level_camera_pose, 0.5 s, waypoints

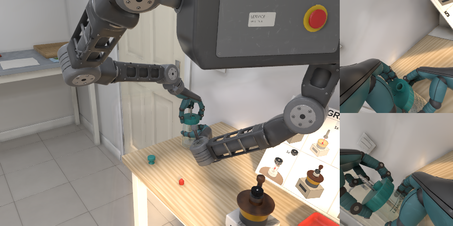R 91 566 1081, -56 24 80, 82 -1 58, 59, tips 15 10 124, 21 83 125, 5 84 125, -13 85 121. L 89 513 1084, 1 100 2, -89 2 -46, 62, tips 16 -7 124, 23 -85 126, 5 -85 125, -10 -42 56. Base. Camera 635, 0 41 91, 100 -1 0
R523642520444524580582499558059t500500500i500500500m500500500r500500500 L522628521501600502411502454062t500500500i500500500m500500500r500500500 B500500500

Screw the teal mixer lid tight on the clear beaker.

R523642520444524579582499558044t499519498i500489499m500494499r500497500 L523628521502600500400502503048t500484499i500506500m500506500
